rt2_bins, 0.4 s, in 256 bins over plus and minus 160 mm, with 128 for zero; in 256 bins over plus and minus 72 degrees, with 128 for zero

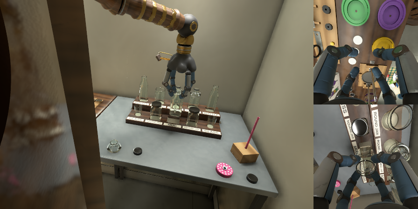R 640 -261 177, -1 0 -100, 45 -89 0, 45, tips 0 -31 179, 32 0 179, 0 33 178, -33 0 178. L 574 355 167, 0 0 -100, -71 -71 0, 59, tips 0 39 179, 40 0 179, 0 -39 179, -39 0 179. Base. Camera -99 -190 493, 88 3 -47, 7 -99 7

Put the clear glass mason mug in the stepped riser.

0 128 130 107 128 128 128 216 128 128 128 128 128 128 128 128 128 128 128 128 128 128 128 128 128 128 178 128 128 128 128 128 128 128 128 128 128 128 128 128 128 128
